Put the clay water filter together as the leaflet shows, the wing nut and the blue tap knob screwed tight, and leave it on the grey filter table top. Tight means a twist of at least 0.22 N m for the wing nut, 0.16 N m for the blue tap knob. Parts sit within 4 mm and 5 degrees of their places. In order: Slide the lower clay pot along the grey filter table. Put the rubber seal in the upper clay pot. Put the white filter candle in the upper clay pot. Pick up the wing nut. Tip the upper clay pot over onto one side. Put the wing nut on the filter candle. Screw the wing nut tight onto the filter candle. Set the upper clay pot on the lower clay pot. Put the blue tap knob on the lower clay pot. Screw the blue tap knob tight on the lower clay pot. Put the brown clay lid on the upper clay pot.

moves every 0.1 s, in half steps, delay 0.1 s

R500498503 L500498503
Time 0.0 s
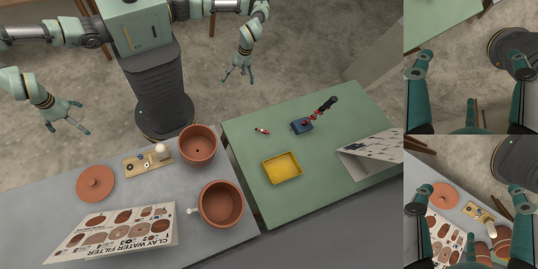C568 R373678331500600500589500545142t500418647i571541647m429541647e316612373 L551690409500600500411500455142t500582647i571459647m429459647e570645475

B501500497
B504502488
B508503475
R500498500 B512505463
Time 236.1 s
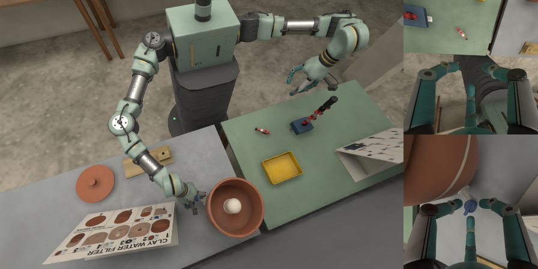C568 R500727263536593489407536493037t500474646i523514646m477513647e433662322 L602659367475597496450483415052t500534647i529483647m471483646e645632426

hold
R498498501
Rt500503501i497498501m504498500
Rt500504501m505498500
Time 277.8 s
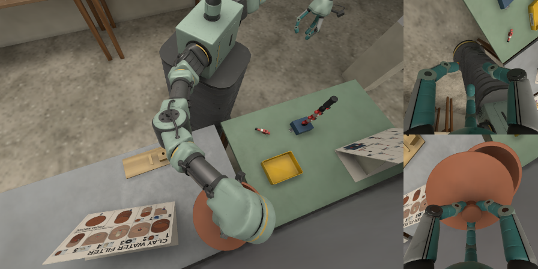C568 R526646246500600500572500431022t500482645i516510645m483511645e486615298 L628659450484597480521483404052t500534647i529483647m471483646e621632524

B500500512
Rt501515492m525488484
hold
hold
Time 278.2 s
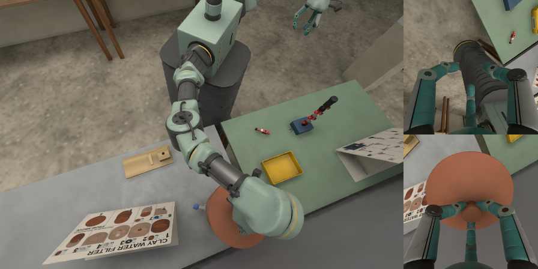C568 R535646247500600500575499434022t500482645i516510645m483511645e493615298 L628659456485597479525484405052t500534647i529483647m471483646e617632529

hold
hold
hold
hold
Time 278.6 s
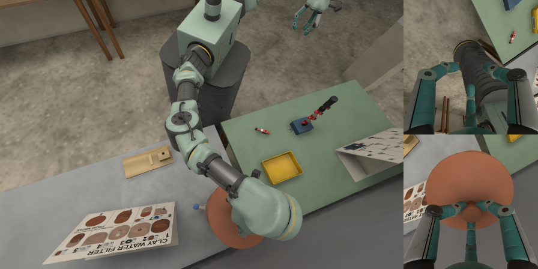C568 R534646247500600500575499434022t500482645i516510645m483511645e492615298 L628659456485597480525484404052t500534647i529483647m471483646e617632529

hold
R501486512500494500500
R506486518500488500500
R510500520500488500500
R510522515500490500500
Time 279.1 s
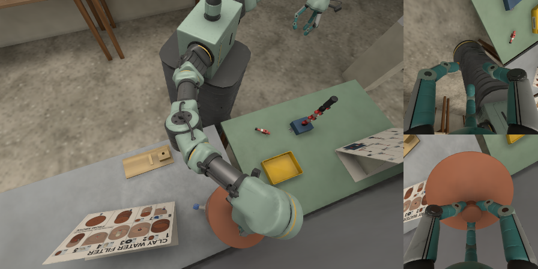C568 R535646248500600500577500436022t500482645i516510645m483511645e492614298 L628659455485597480525484404052t500534647i529483647m471483646e617632529

R505534509
R498534504
R498518504
hold
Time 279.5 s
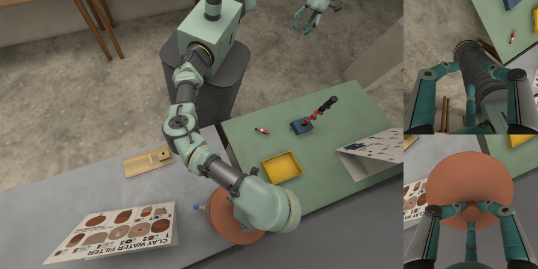C568 R536651249500600500580500439022t500482645i517510645m483511645e490618296 L628659456485597480525484405052t500534647i529483647m471483646e617632529

hold
hold
hold
Rt501514493i476488485
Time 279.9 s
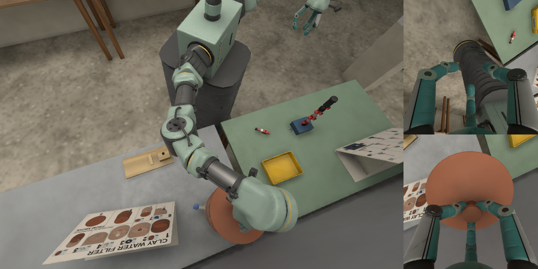C568 R536653249500600500580500439022t500482645i517510645m483511645e489619296 L628659456485597480525484404052t500534647i529483647m471483646e617632529

hold
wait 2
R498500507496500498500
R496508508493500495500
R496514508492500493500
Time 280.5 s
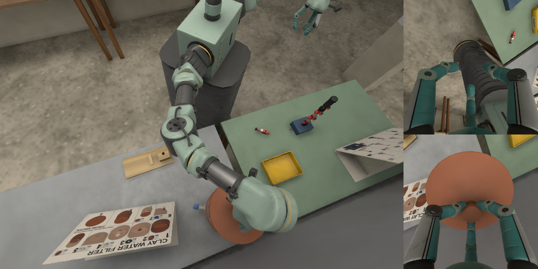C568 R536653249500600500580499439022t500482645i517510645m483511645e489620296 L628659456485597480525484404052t500534647i529483647m471483646e617632529

R496514508494500492500
R498514507
R499514506
R499512506
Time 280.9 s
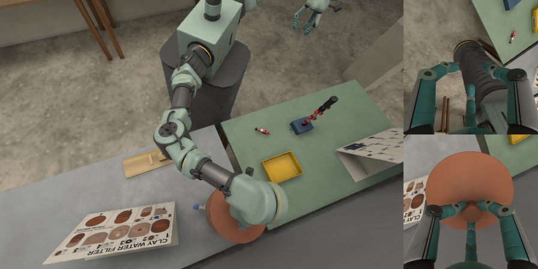C568 R536657249504600496579494439022t500482645i517510645m483511645e484625295 L628659456485597480525484404052t500534647i529483647m471483646e617632529

R499510506
R498504504
hold
hold
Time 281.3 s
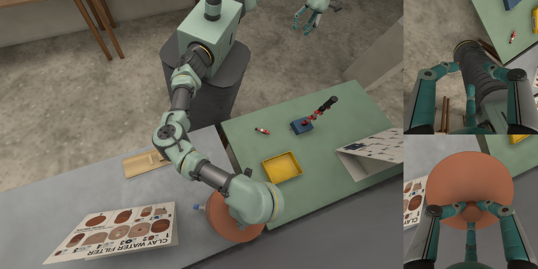C568 R536660249504600496579494439022t500482645i516510645m483511645e483627294 L628659456485597480525484404052t500534647i529483647m471483646e617632529

hold
R498498504t501511495i481491489m520491488
Rt500504499i493497497m507497497
Rt500499500i501500500m499500500
R498496504t500498500i502501500m498501500
Rt500497500i502501500m498501500
Rt500496500i503502500m497502500
Rt500486501i512506500m489506500
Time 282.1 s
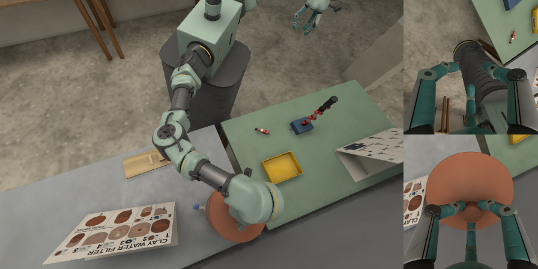C568 R536660250504600496579494439028t500480645i519512646m480513646e483627294 L628659456485597480525484405052t500534647i529483647m471483646e617632529

Rt500486501m488506500
R498494501t500489501i509505501m491504501
R498490501
R498474501
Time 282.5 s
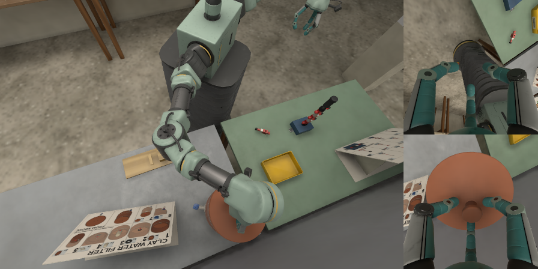C568 R536660250504600496579494440053t500466646i530517646m470518646e483627294 L628659456485597480525484405052t500534647i529483647m471483646e617632529

R500454503t500499500i501500500
R505430506
R517418512
R543428522e556438520
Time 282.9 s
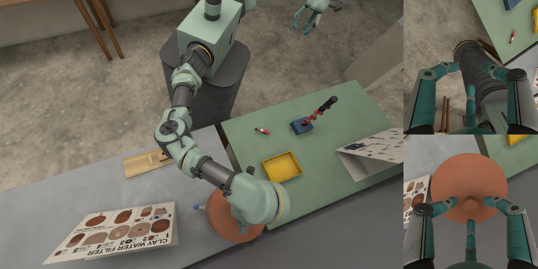C568 R536653250505600496579494440055t500464646i531518646m469518647e485623295 L628659456485597480525484405052t500534647i529483647m471483646e617632529

R572448533e569450517
R594468538498500501500
R599480539
R586486535
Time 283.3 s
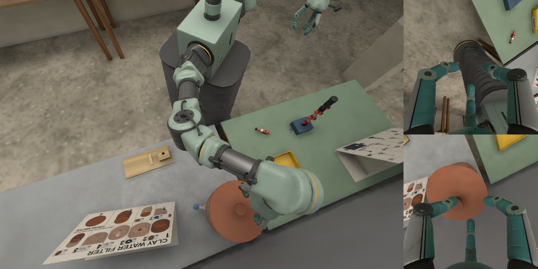C568 R548644254504600496579494440056t500464646i531518646m469518647e494614298 L628659456485597479525484405052t500534647i529483647m471483646e617632529

R563490529
R535492518
hold
hold
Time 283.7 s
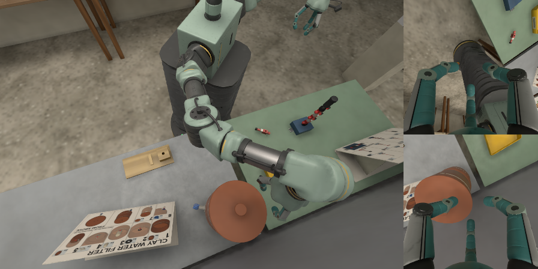C568 R559643259504600495579494439056t500464646i531518646m469518647e504612300 L628659456485597480525484404052t500534647i529483647m471483646e617632529

R498498501
hold
hold
hold
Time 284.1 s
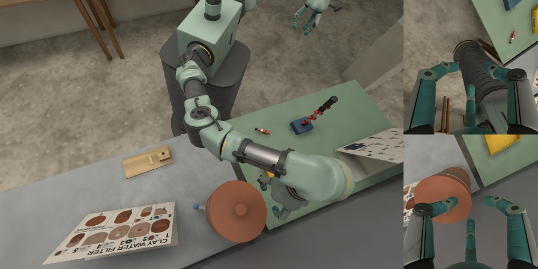C568 R559643258504600496579494440056t500464646i531518646m469518647e505612300 L628659456485597479525484405052t500534647i529483647m471483646e617632529

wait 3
R496498501
R496498498
hold
hold
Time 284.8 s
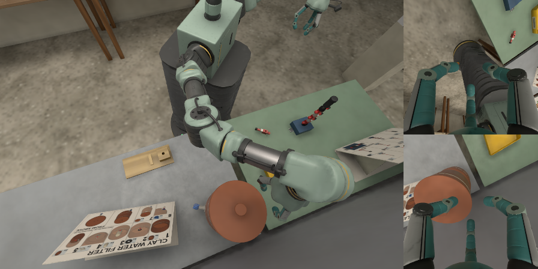C568 R559643258504600495579494440056t500464646i531518646m469518647e505612300 L628659456485597479525484405052t500534647i529483647m471483646e617632529

hold
R489496521496500498500t500496500i503502500m497502500
R478496543493500495500t500493500i506504500m494503500
R460496572489500493500m494503500
R448498589487500493500
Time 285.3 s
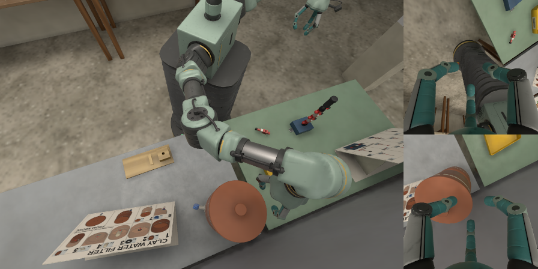C568 R558643260505600494579492440061t500461646i533519646m467519647e501613299 L628659456485597480525484405052t500534647i529483647m471483646e617632529

R440498605484500492500
R438498612483500491500
R437498618483500491500
R438498615484500490500
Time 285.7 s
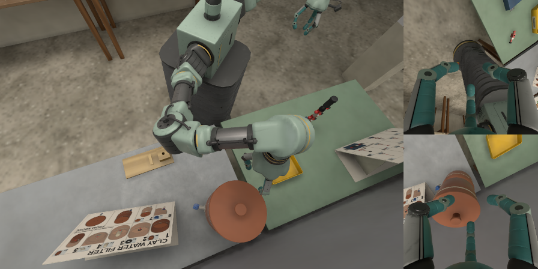C568 R550643276510598484579483441069t500458646i537521646m463521647e483619297 L627659456485597479525484405052t500534647i529483647m471483646e617632529

R447498600487500493500
R456498577489500493500
R471498548
hold
